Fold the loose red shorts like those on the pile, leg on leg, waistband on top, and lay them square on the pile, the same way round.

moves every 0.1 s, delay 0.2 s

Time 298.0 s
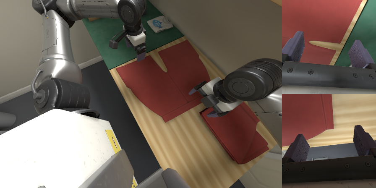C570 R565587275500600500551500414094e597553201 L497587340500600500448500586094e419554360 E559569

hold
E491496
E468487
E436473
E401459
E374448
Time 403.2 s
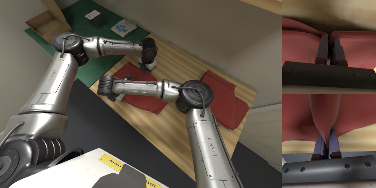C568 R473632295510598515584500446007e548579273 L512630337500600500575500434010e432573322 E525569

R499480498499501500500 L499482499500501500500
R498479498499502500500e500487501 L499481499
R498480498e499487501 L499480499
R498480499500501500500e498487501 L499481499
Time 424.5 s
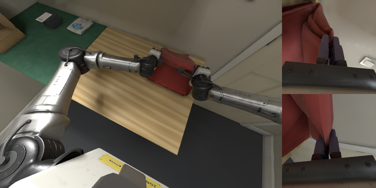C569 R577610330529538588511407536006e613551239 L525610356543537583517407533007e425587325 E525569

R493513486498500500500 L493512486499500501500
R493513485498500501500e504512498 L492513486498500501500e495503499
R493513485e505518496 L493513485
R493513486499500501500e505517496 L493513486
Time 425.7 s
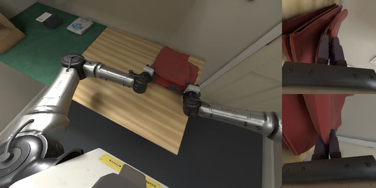C569 R569624314528543586513410541006e616563237 L517625340542542580519409538007e420595322 E525569

R498503497 L498503497499500500500
hold
hold
hold
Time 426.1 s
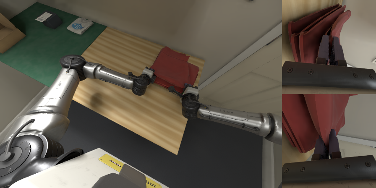C569 R568626312528544585514410542006e616565237 L517626338541544580520410539007e419596321 E525569

R500501499 L500501499
R499502498 L499502499501500499500
R498503497501500500500 L499503498
R498504497502500499500 L498504498502500499500
R498506497502500499500 L498505497502500499500
R497506496503500499500 L497506497502500499500
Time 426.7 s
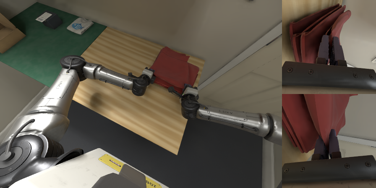C569 R568627312528544585514410541006e616566237 L516627338542543580520410538007e419597321 E525569

R497505496503501499500 L497506497502500499500
R497505496502501499500 L497506497502500499500
R498504498501500499500e496503504 L498504498502500499500
R499503498e497500503 L499503499
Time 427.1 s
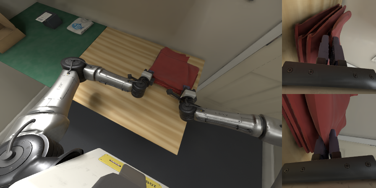C569 R567629310530540587512408538006e615569238 L516629337542540581518408535007e418599320 E525569

hold
R500501499500500500500 L500501499500500500500
hold
hold
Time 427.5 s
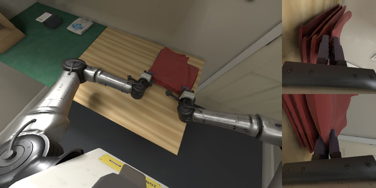C569 R566631310530538587512408537006e615570239 L515631337543538582517407534007e417600320 E525569

R499500500500500500510 L499500500500500500509
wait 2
R500500499
L500501499
hold
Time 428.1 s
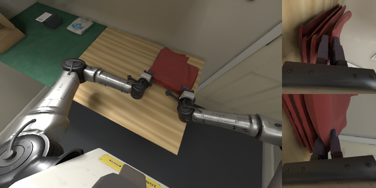C569 R566630310530538587512408536014e614570239 L515630337543537582517407533013e417600320 E525569

R500500500500500500510 L500501499500500500510
R500499500 L500500499
R500500500500500500512 L500501499499500500512
R500498499 L500500499
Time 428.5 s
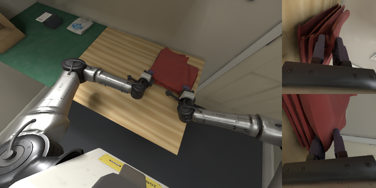C569 R566630310530538587512407536024e615570239 L515630337543537582517407533024e417600320 E525569

R500499498 L499500498
R500498498 L499499498
R500497498 L499498498
R499496499 L499498498
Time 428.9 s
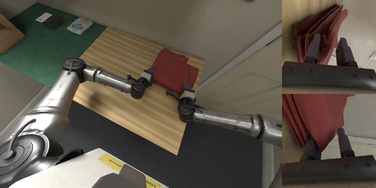C569 R566629310530537588511407536036e615569238 L515629337543537582517407533035e417600320 E525569

R499496500 L499497498
R499498499 L499498498
R499499498 L499499498
R498500496 L499500496
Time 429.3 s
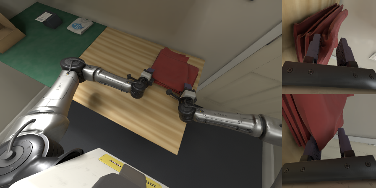C569 R566627310530538588511407536036e615568238 L515627337543538582517407533036e417599320 E525569

R497500494 L498499494e499497501
R496500493 L496499493
R496500492 L496499492
R496500491 L495500491
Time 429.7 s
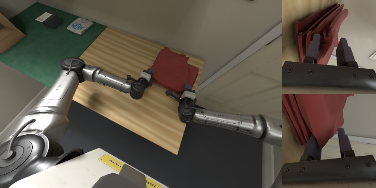C569 R565627308530538587511407536036e615568238 L514627335543538582517407533036e417599320 E525569

R495500490 L495500490
R495499490 L495500491
R495499491e498500502 L495500491
R496499491e498499502 L495500491
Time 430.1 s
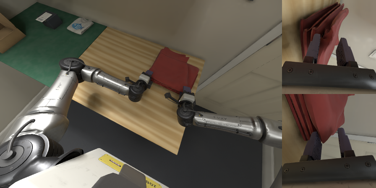C569 R563627304530538587512408536036e615569238 L512627331543538582517407533036e416599320 E525569

R496499492499500500503 L495499491500500500503
R497498491498500501500 L495498493498500501500
R498497491496500502507 L494497493496500502507
R500495490495500502500 L491495494495500503500
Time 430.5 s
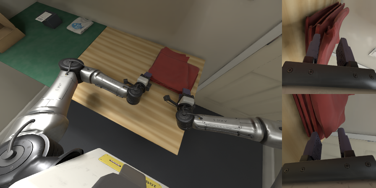C569 R561626301530538587512408537036e615568238 L510626328543538582517407533036e415600319 E525569

R502493489494500502503 L489492494495500503503
R503491487494500503500 L487490495494500503500e489487501
R504489486494500503503 L487489495494500502504e488485501
R505487487495500502500 L486488496494500502500
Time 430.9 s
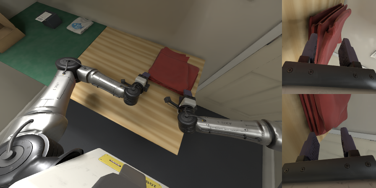C569 R561624296529545585514411543047e617566235 L507624325542544579520410539046e412598319 E525569

R506488487495500502504 L485488497495500503503
R506488487495500503500 L486487497495500503500
R506488488495500502503 L487489497495500502503
R506489490496500502500 L489490498496500502500
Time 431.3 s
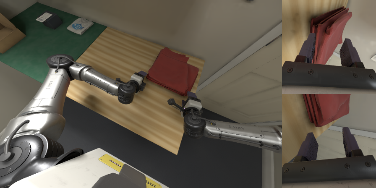C569 R563620291527552581517415549054e620561230 L501620323540552575524415546053e407593320 E525569

R504491492497500502504 L490491499497500502504
R504494495498500501500 L493493499498500501500
R502496496498500500500 L496496499
L498498499499500500500
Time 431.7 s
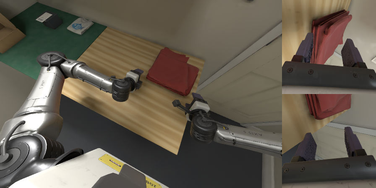C569 R565616286525558578520418554061e624557223 L496616322538558572526418551060e402589319 E525569

hold
hold
hold
hold
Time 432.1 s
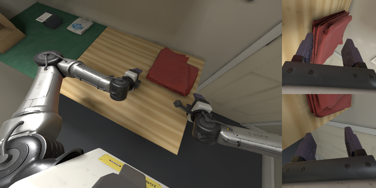C569 R566615285525559577520419556061e624555222 L495615322538559571526419553060e401588319 E525569

hold
hold
hold
hold
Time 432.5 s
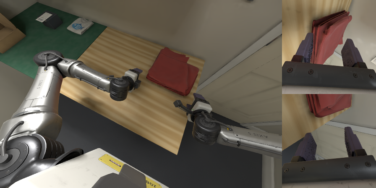C569 R566615285525559577520419556061e624555222 L495615322538559571526419553060e401588319 E525569

hold
hold
hold
hold
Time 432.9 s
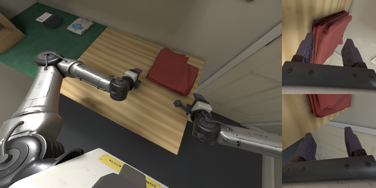C569 R566615285525559577520419556061e624555222 L495615322538559571526419553060e401588319 E525569

done
